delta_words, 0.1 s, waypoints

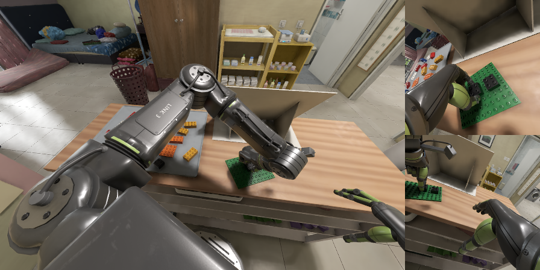R 404 438 98, -24 91 34, 24 -29 93, 96, tips 15 -12 123, 21 106 124, 4 106 125, -13 107 122, -28 104 102. L 191 479 283, 1 100 1, 28 1 -96, 14, tips 15 -26 124, 15 -66 125, 7 -45 63, -10 -43 56, -22 -42 51. Base. Head 33 47. Camera 509, 0 73 68, 100 0 0

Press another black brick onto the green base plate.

R right 0 tipaway 0 L up 5 away 1 cw 1 close 14t503471489i505528489m500500500r500501500l501501501 B500499500 E498500
